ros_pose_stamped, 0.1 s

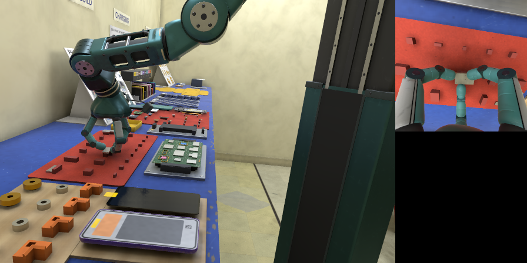R 418 -246 15, 0 0 -100, 72 69 0, 25, tips 0 -21 136, 18 11 137, -18 11 136. Base. Camera 474 457 262, -38 -89 -25, -93 37 9
pose: {position: {x: 0.4185, y: -0.2455, z: 0.0149}, orientation: {x: -0.392, y: -0.920, z: -0.002, w: 0.001}}
gripper: {position: 0.0255}
thumb: {thumb_x: 0.0000, thumb_y: -0.0209, thumb_z: 0.1358}
index: {index_x: 0.0183, index_y: 0.0106, index_z: 0.1366}
middle: {middle_x: -0.0182, middle_y: 0.0105, middle_z: 0.1364}
base: {forward: 0.0000, left: 0.0000, turn_left: 0.000}

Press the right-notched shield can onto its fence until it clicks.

pose: {position: {x: 0.4120, y: -0.2454, z: 0.0259}, orientation: {x: -0.436, y: -0.900, z: -0.002, w: 0.001}}
gripper: {position: 0.0107}
thumb: {thumb_x: 0.0000, thumb_y: -0.0194, thumb_z: 0.1350}
index: {index_x: 0.0137, index_y: 0.0078, index_z: 0.1340}
middle: {middle_x: -0.0150, middle_y: 0.0082, middle_z: 0.1343}
